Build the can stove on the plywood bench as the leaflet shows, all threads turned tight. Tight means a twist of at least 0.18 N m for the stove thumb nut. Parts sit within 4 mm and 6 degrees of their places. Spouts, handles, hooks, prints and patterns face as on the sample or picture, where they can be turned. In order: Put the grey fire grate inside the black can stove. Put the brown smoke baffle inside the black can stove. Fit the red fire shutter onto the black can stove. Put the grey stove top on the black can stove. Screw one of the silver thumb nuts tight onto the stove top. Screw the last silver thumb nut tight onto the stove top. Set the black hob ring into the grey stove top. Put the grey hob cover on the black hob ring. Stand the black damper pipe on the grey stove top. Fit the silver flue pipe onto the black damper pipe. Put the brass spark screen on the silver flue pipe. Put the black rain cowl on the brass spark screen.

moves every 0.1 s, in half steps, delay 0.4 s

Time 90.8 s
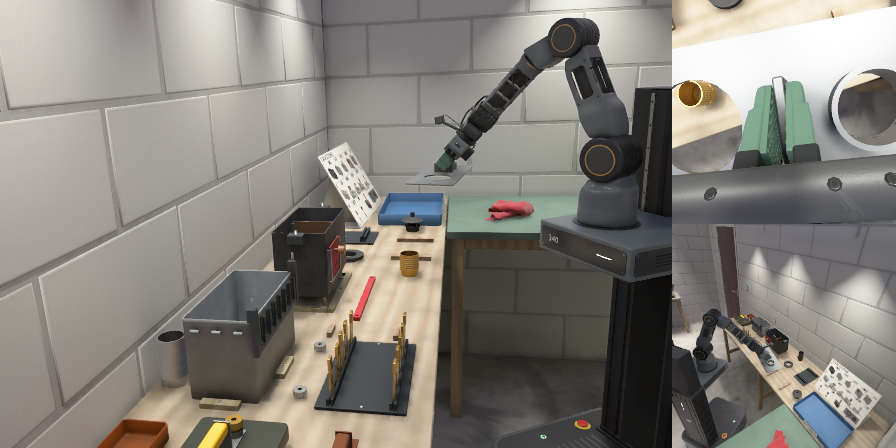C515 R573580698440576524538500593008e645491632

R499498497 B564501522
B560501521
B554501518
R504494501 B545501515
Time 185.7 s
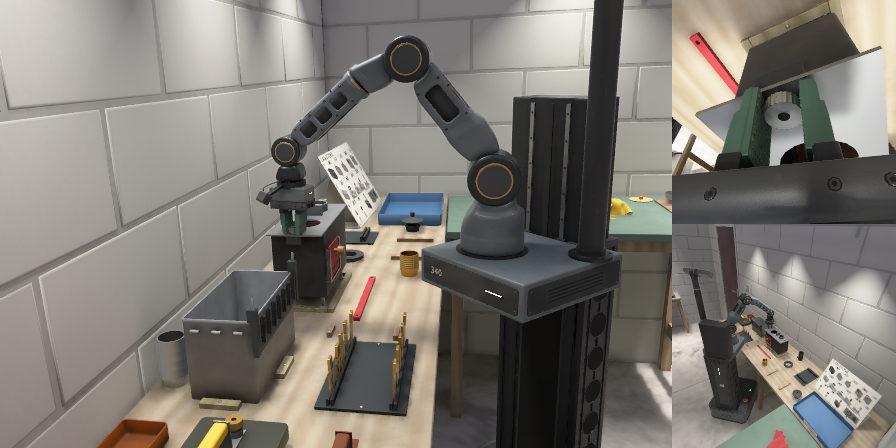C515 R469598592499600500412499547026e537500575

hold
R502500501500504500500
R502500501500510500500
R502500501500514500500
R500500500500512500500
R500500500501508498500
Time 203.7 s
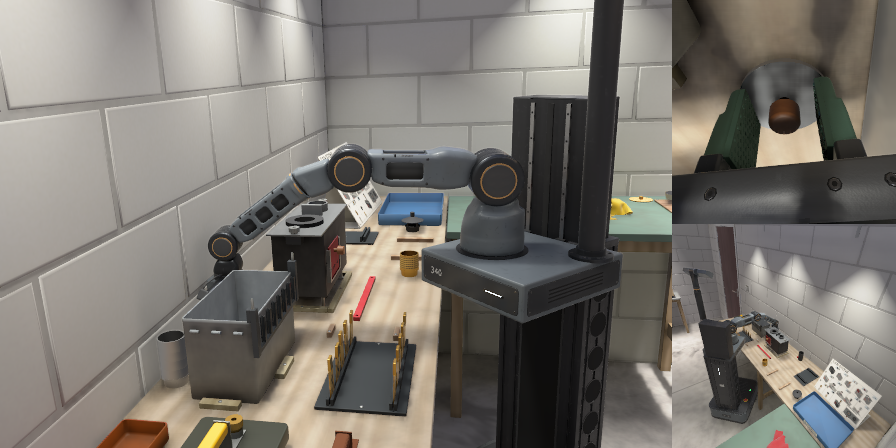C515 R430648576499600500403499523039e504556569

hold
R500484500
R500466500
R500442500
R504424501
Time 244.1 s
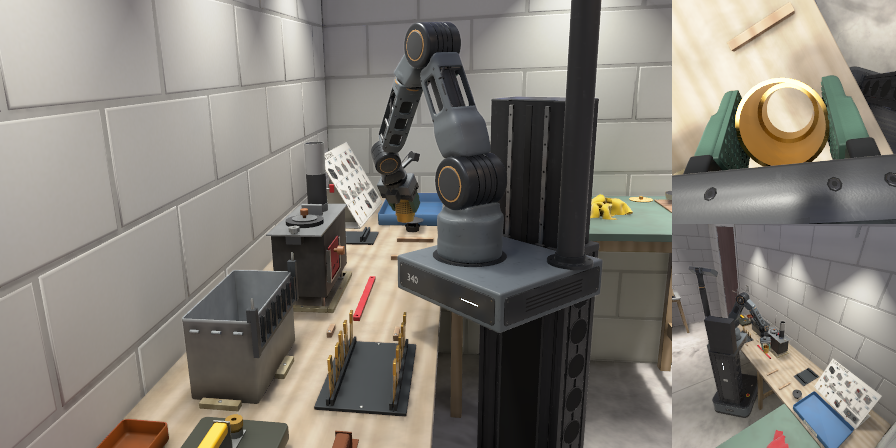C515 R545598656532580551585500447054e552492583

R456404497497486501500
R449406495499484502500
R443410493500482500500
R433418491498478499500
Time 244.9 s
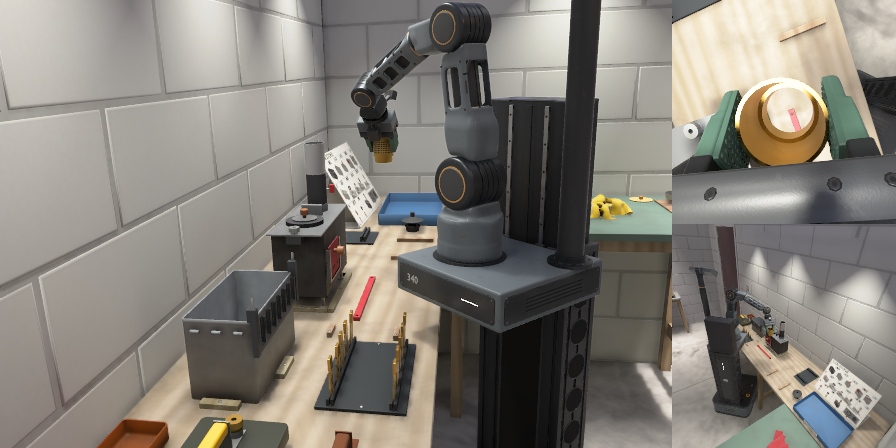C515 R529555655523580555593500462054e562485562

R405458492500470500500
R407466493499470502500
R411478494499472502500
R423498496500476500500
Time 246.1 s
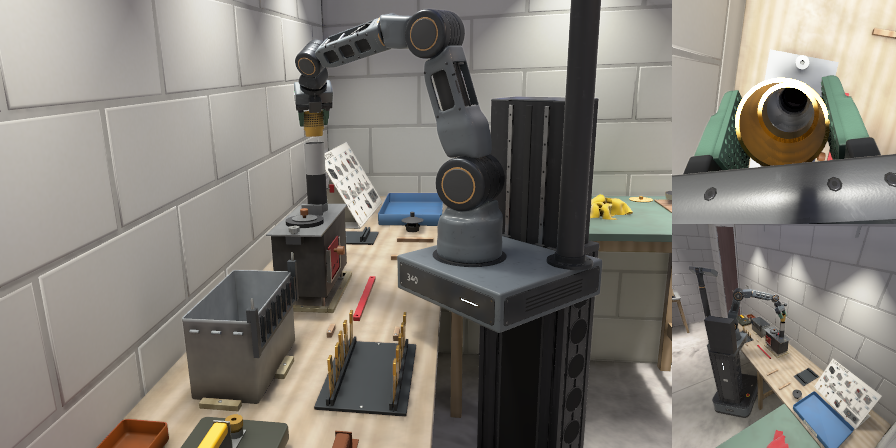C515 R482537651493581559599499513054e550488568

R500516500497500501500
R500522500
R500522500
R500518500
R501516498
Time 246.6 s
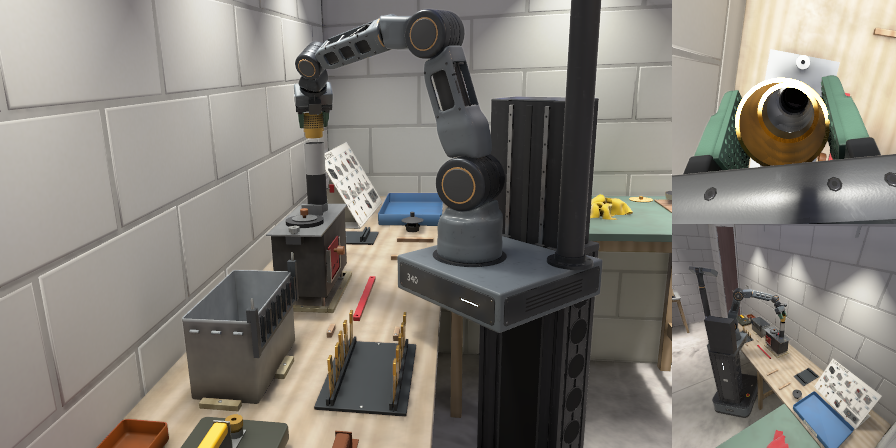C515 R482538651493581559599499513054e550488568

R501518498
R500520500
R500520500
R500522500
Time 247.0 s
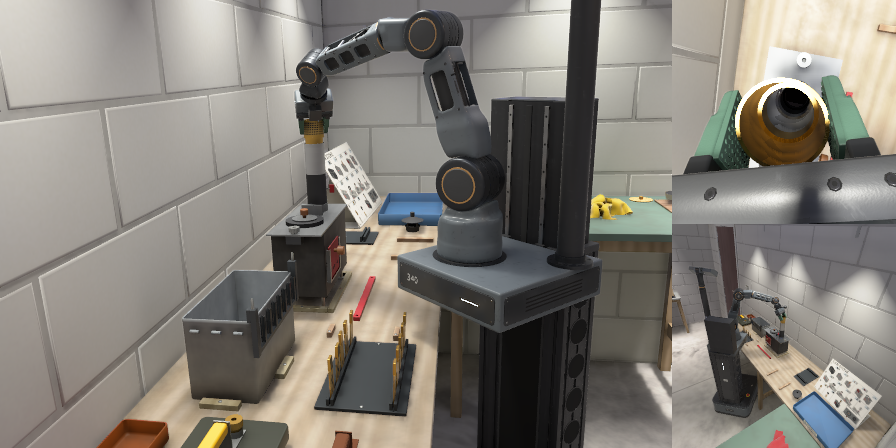C515 R482542651492581558599500513054e550488569

R500522500
R500520500
R500520500
R500520500498500499500
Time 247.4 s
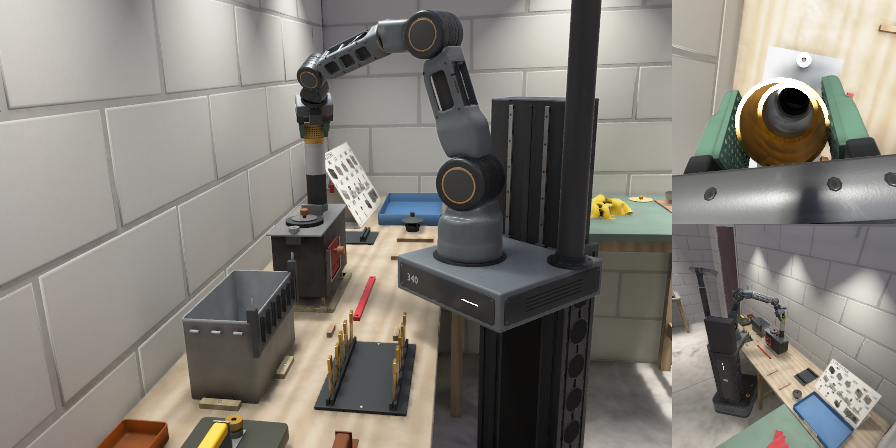C515 R482545651492581558599500513054e550488569

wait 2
R499514502
R499510502
R499504502
R500500500
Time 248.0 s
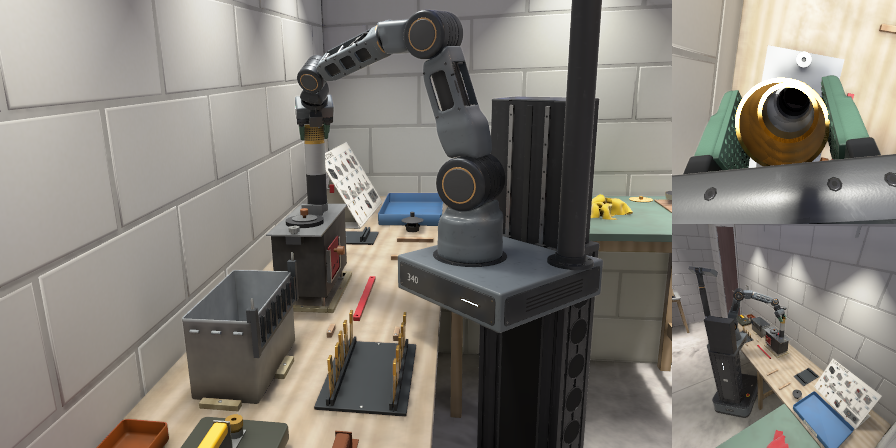C515 R482546651492581559599500513054e550488569

R500498500
hold
hold
R500498500500500500516
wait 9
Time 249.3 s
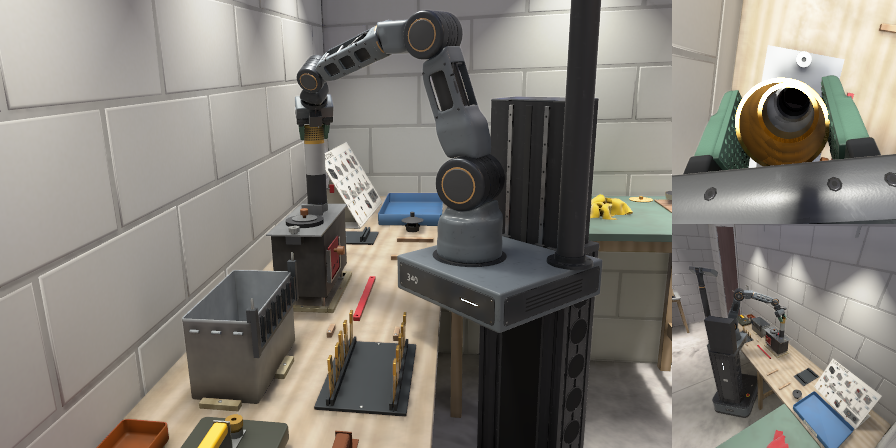C515 R482546651492581558599500513054e550488569

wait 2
R501490498
R501474496
R502448494
R502430494500500500471
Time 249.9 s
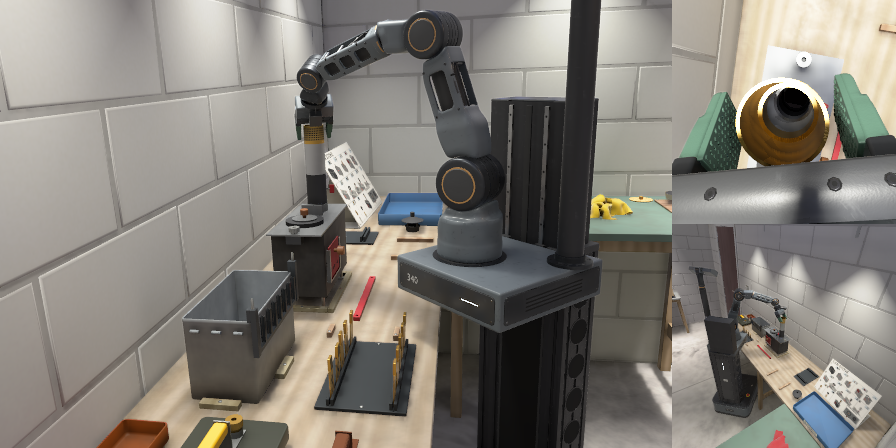C515 R482546651492581558599500513070e550488569

R508432503
R515444518
R523468538502500501500
R526490552
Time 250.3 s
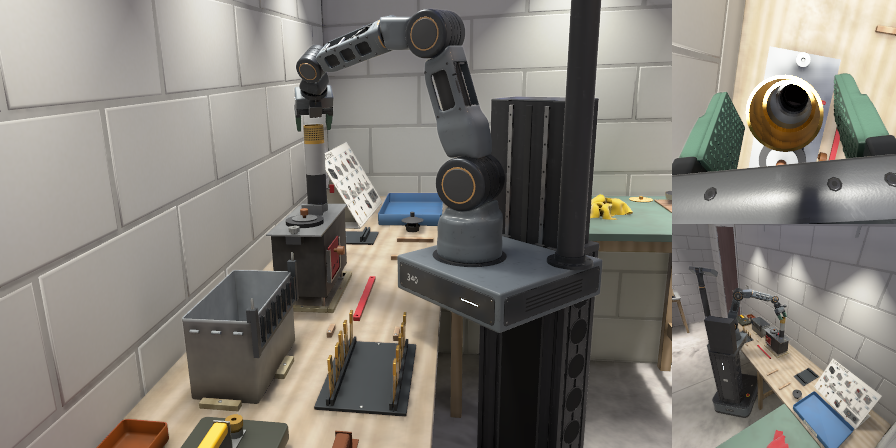C515 R482538650492581558599500513070e551488568

R529510561504498501500
R529520568
R531532575504498499500
R530540578504498499500
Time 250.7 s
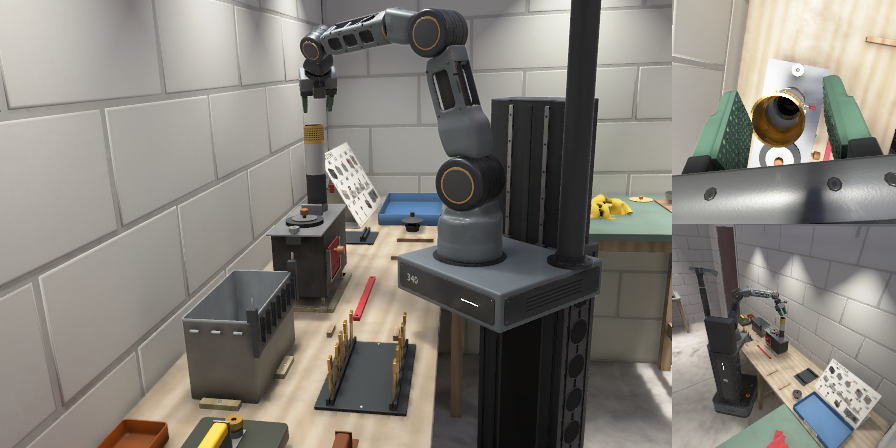C515 R486528655492580559599500513051e552488568

R532546577504498499500
R532550577506500500500
R531552579506500502500
R531556581504498501500
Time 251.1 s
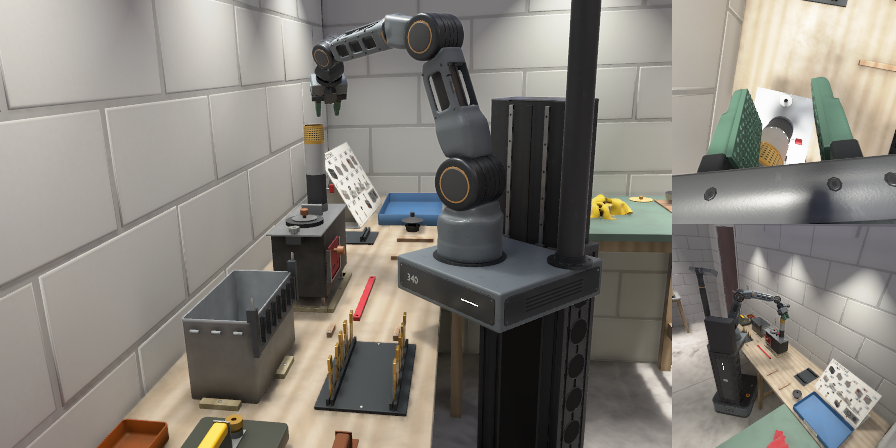C515 R492533671491579561599500514041e551489574

R531560579504498501500
R532562577506498500500
R531564575
R529568574504498501500
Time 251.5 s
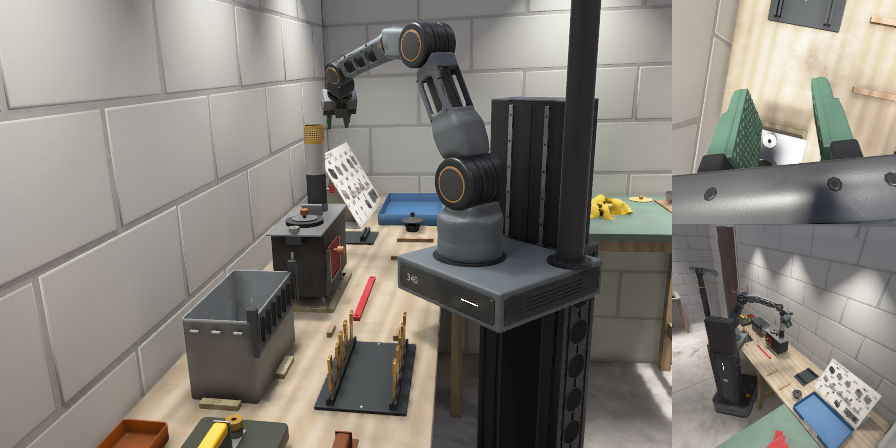C515 R499544688490577563599500515041e548493583

R528572571504498501500
R527574569504498501500
R525578566504498501500
R523580561504498501500
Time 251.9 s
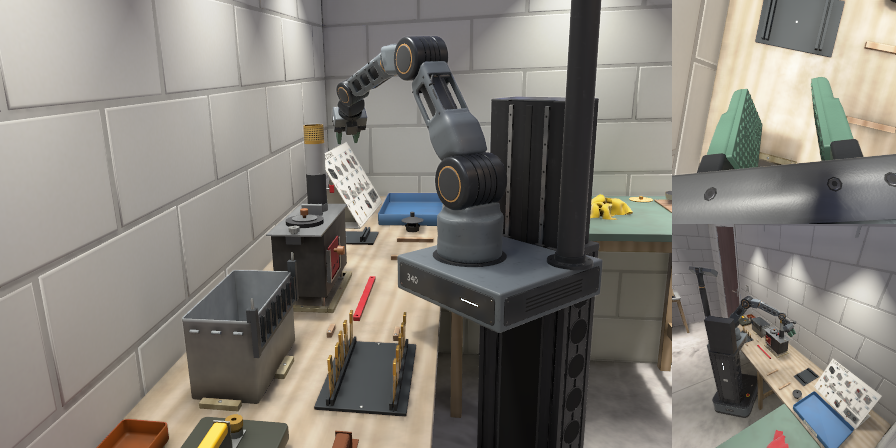C515 R506558704490575565599500516041e547499595

R521586554
R521590550504500499500
R516594544
R515596537
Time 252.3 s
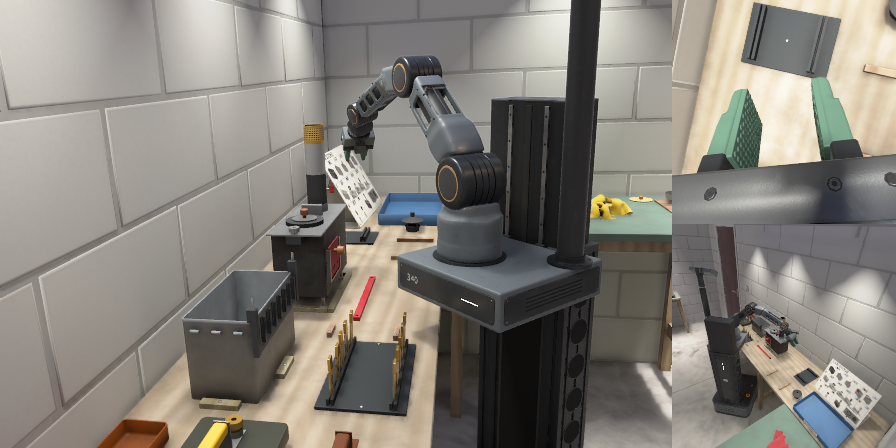C515 R512574719488574567598500518041e546510608

R512598527502500501500
R510596520
R506584513502500501500
R504568508
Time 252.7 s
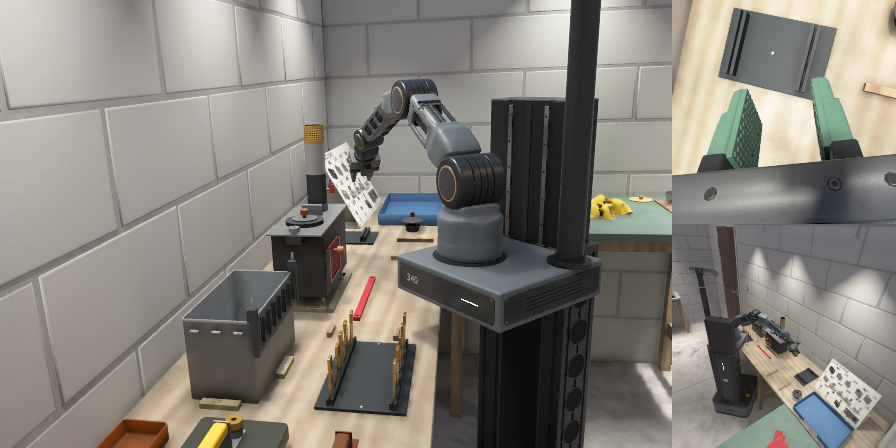C515 R517593729488572568598499518041e546523619

R501548503
R500532500
R500514500
hold
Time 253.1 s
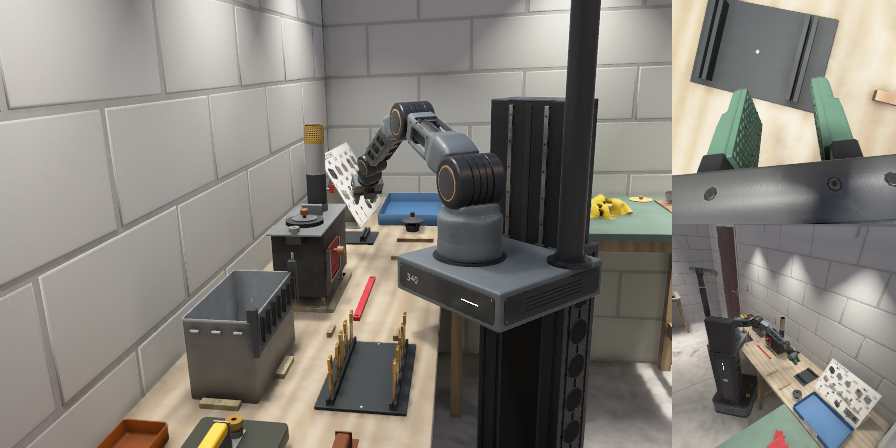C515 R518612733488572569598500518041e545537626

hold
hold
B497500501
B489500503
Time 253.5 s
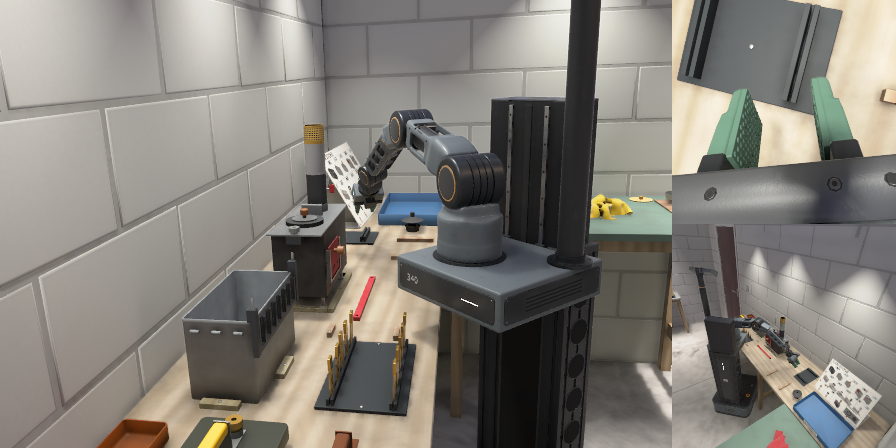C515 R519618734488571569598500518041e545542627

B478500505
B467500506
B456500507
B448500509
B441500511
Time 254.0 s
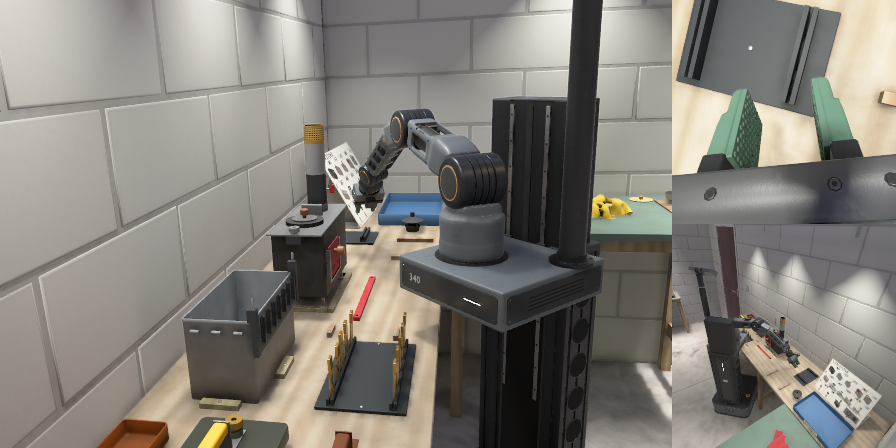C515 R520618734487571569598500519041e546542628

B436499513
B434499514
B434499513
B436499511
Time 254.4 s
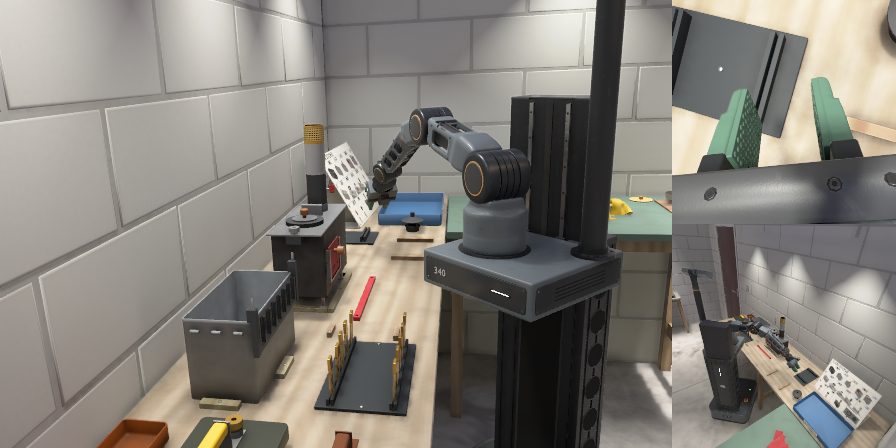C515 R532618744485571568598500521041e559542637

B440499512
B446499511
B454500509
B463500506
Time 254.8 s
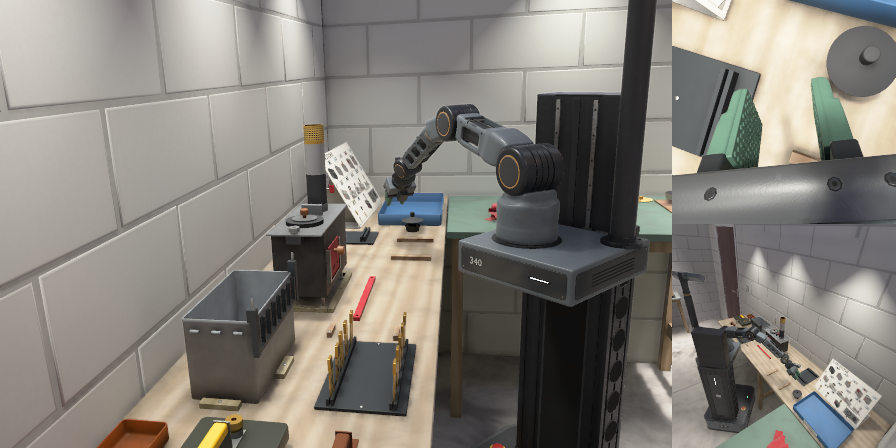C515 R548618758483571568597500525041e580542652

B475500505
B487500504
hold
hold
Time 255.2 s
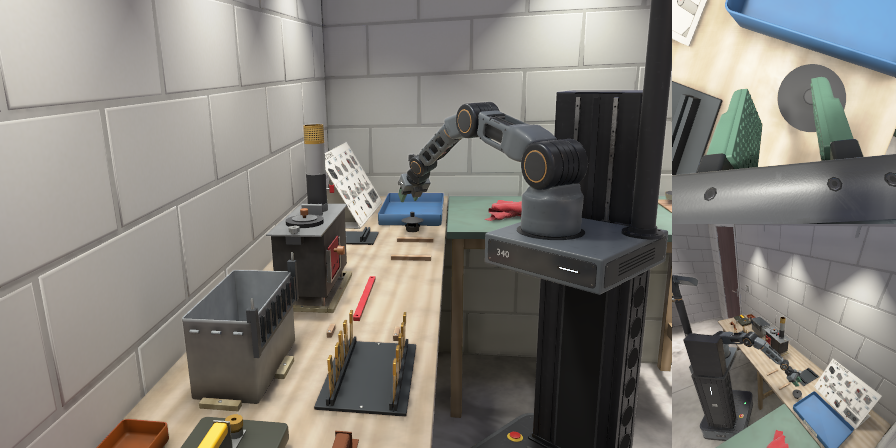C515 R561618769481572567596500528041e596542665

hold
hold
hold
R503504497
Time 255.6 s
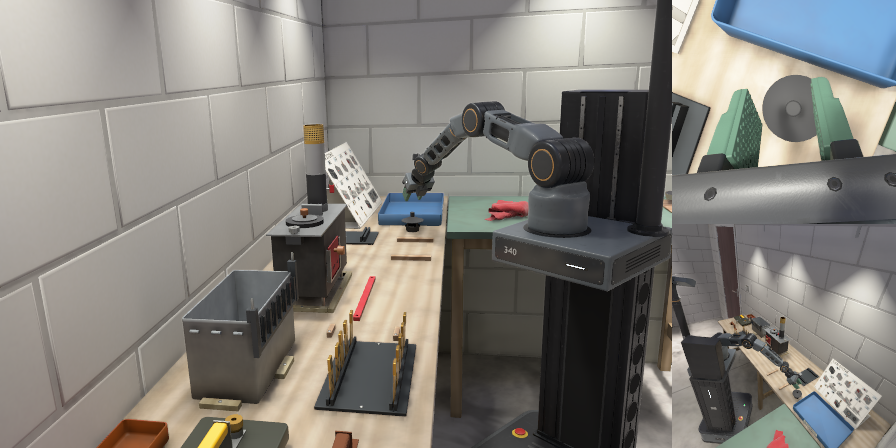C515 R563618772480571567596500529041e601542669

R506512494
R508524496500502500500
R504532499
R501528504
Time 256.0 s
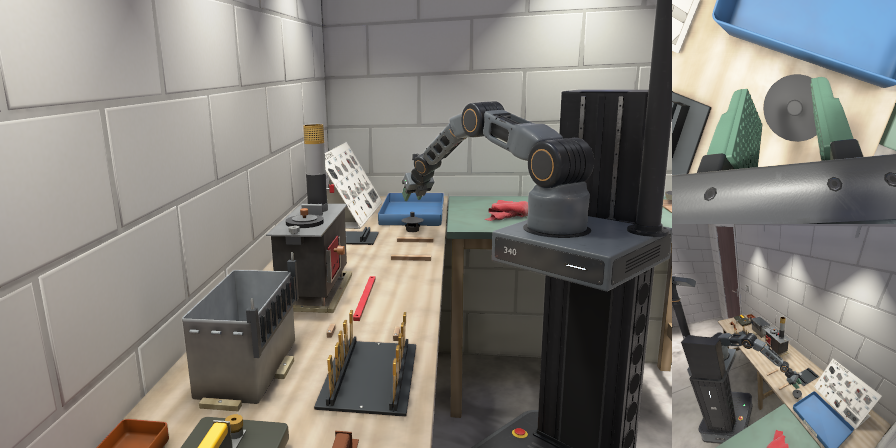C515 R563618771480571567596500529041e601542669

R501518504
R501510503
hold
hold
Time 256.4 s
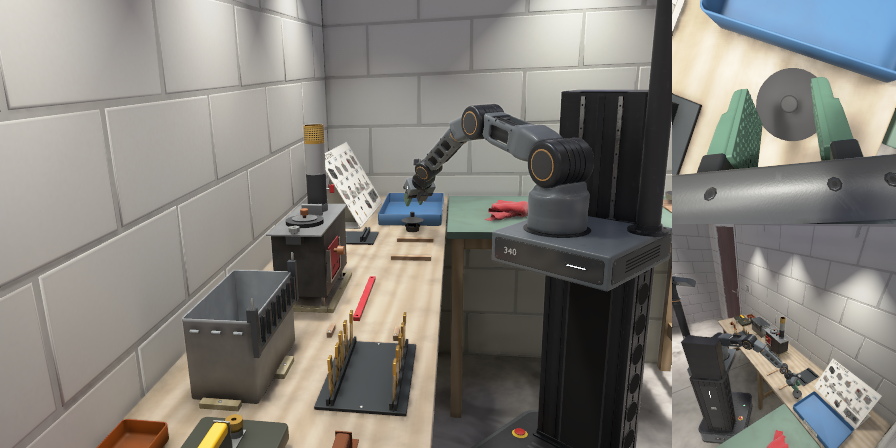C515 R564624771481572567596500528041e601544669

hold
R497508503
R495520507
R495530509
R496534511
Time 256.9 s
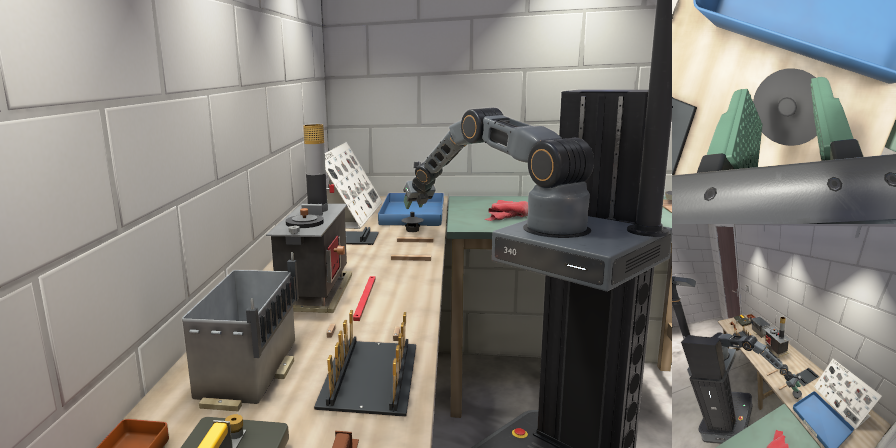C515 R564626771481571567596500528041e601547670

R497530509
R497522508
hold
R500504500
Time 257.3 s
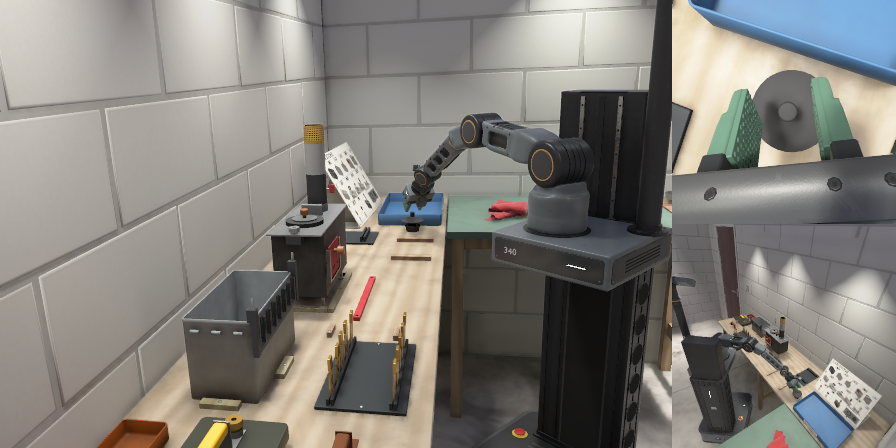C515 R564629773481572567596500528041e601551671

hold
R500500500500500500466
hold
hold
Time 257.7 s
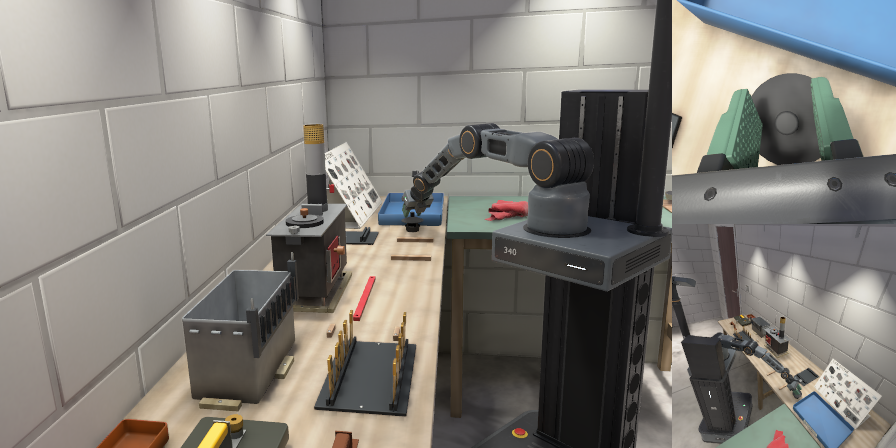C515 R563634774481572567596500528041e600558671

hold
hold
hold
hold
hold
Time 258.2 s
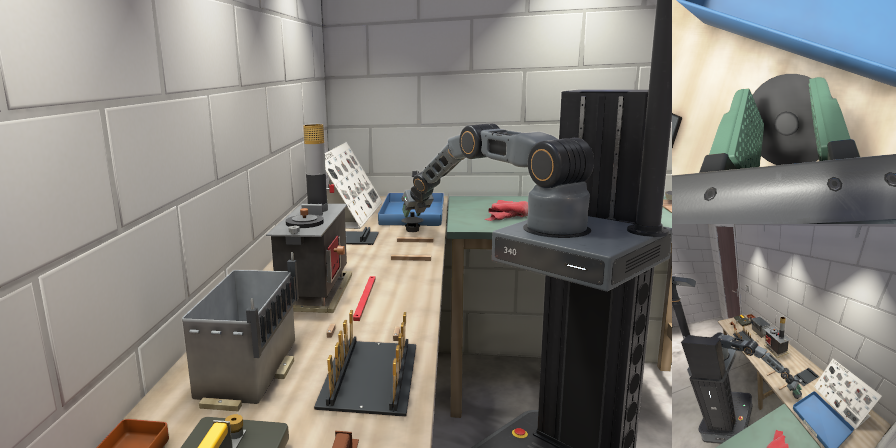C515 R563634774481571567596500528034e600558671

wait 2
R500488500
R500470500
R498440499
R498420495
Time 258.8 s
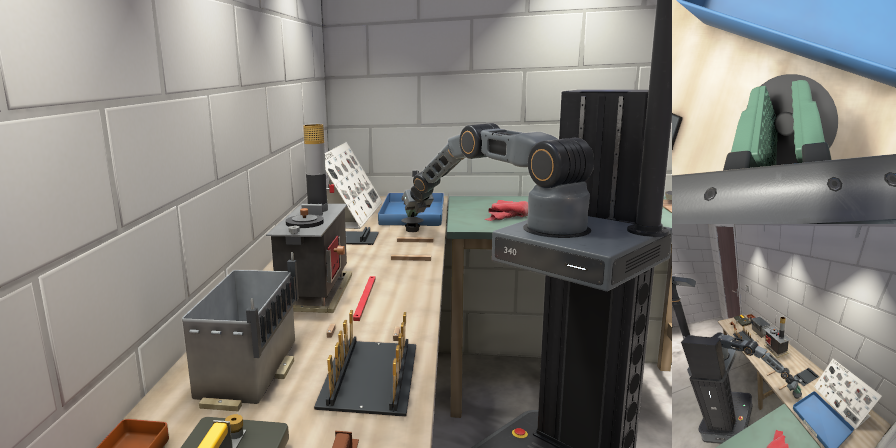C515 R563634774481571567596500528016e600558671

R493402491
R488396487500498500500
R483394481500496500500
R481396474500496500500
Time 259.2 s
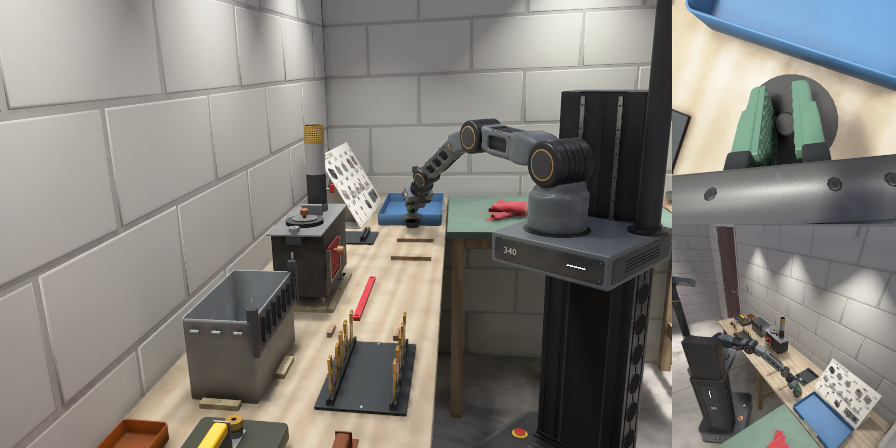C515 R563628774481572567596500528016e600553671

R478398467500496500500
R474402461500494500500
R470404458500494500500
R468408453500494500500
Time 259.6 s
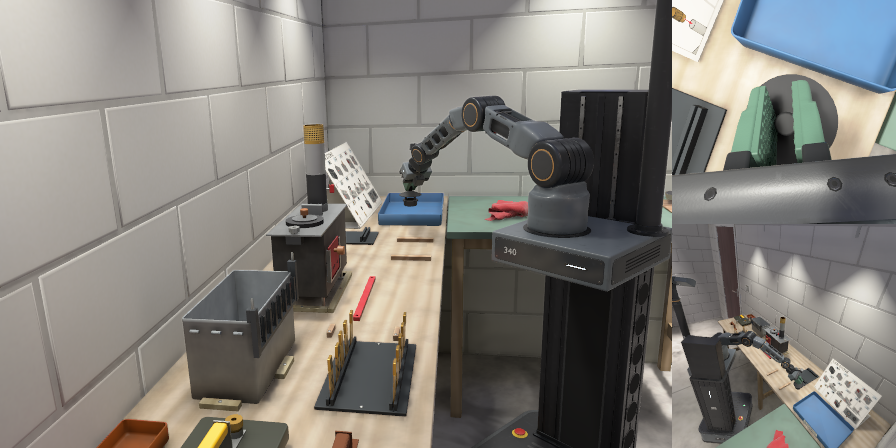C515 R561606772480571567596500529016e601536667

R462412444500494500500
R459418441500492500500
R456422438498492499500
R455426435498492499500
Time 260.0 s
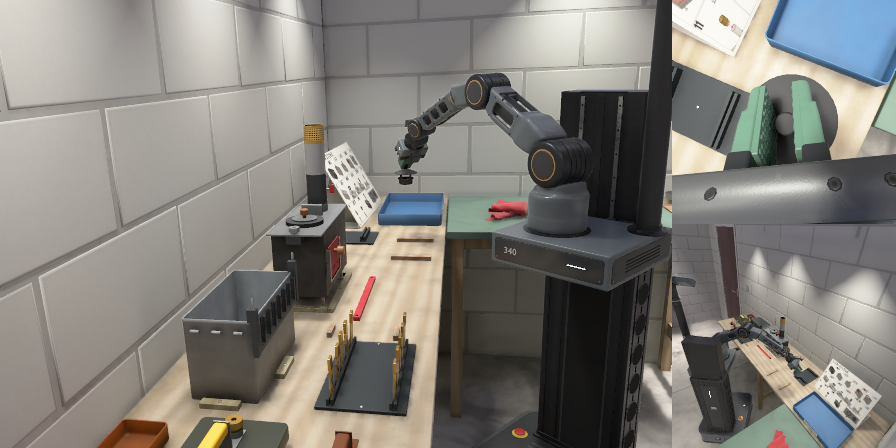C515 R555585764477571566594500533016e601521658

R453430430500492500500
R451434428500490500500
R450438425500490500500
R448442424500490500500
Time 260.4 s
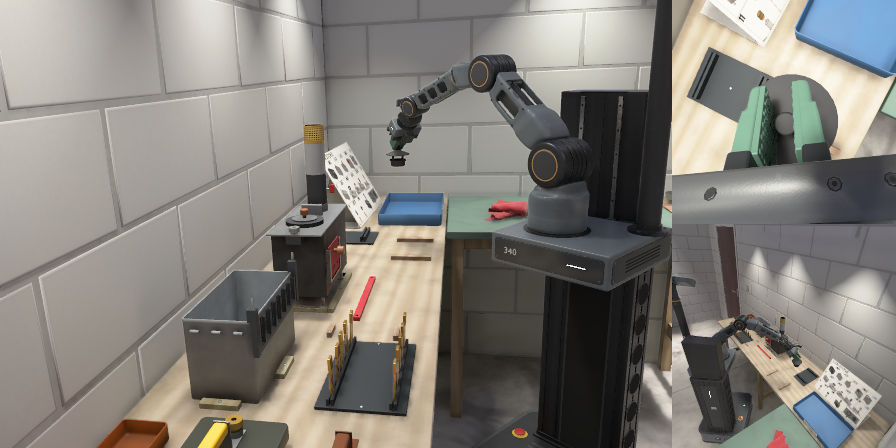C515 R547567751474571565593499538016e601509648

R447444422500490500500
R445448421500490500500
R446450419500490500500
R445452417499490502500
